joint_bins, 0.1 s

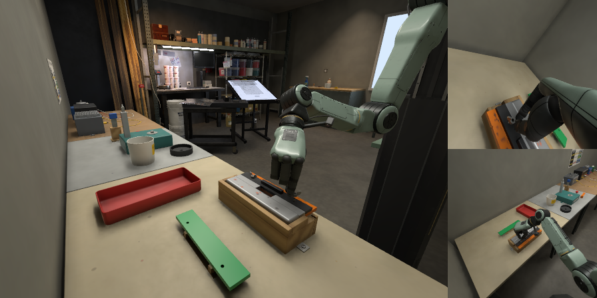R joints 6 13 96 32 -80 -48, 634 64 111, 8 7 -99, 72 69 11, 0, tips 18 41 148, 23 57 149, 8 54 76, -14 51 68. Torso joints 744. Base. Camera 980 426 395, -38 -86 -34, -91 40 0

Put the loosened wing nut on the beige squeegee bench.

126 127 131 125 129 133 1 128 128 128 128 128 128 128 128 128 128 128 128 128 128 128 128
